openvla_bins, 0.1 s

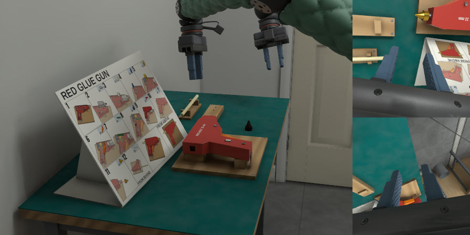R 336 -179 1668, 9 97 -22, 92 -17 -37, 32. L 61 -129 1511, 9 99 7, -43 10 -90, 40. Base. Camera 594, -3 -93 -36

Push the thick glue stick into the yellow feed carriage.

128 128 128 128 128 128 75 126 132 136 132 96 114 94 128 128 128
